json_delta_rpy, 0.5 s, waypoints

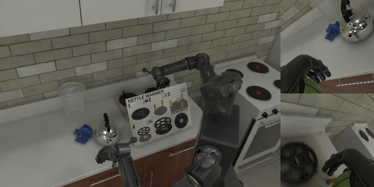R 397 -452 142, -1 0 -100, -25 -97 0, 30, tips 15 25 124, 24 69 125, 6 69 125, -10 40 66, -21 39 59. L 491 211 131, -1 0 -100, -92 40 1, 42, tips 15 -18 124, 21 -75 126, 4 -76 125, -13 -76 122, -28 -78 109. Base. Camera 154 904 1206, 21 -75 -63, -95 -31 5

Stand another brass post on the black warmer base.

{"right": {"position": {"x": -50.5, "y": 5.7, "z": -54.5}, "rotation": {"roll": -0.2, "pitch": -0.1, "yaw": -16.8}, "thumb": {"thumb_x": 0.0, "thumb_y": 0.1, "thumb_z": 0.0}, "index": {"index_x": 0.1, "index_y": 0.6, "index_z": -0.9}, "middle": {"middle_x": 0.0, "middle_y": 0.2, "middle_z": 0.1}, "ring": {"ring_x": -0.1, "ring_y": 0.2, "ring_z": -0.6}, "little": {"little_x": -0.6, "little_y": 0.0, "little_z": 0.1}}, "left": {"position": {"x": 0.5, "y": 0.3, "z": -0.3}, "thumb": {"thumb_x": 0.1, "thumb_y": 0.2, "thumb_z": 0.0}, "index": {"index_x": 0.0, "index_y": -0.1, "index_z": 0.0}, "little": {"little_x": 0.1, "little_y": 0.5, "little_z": -0.1}}}
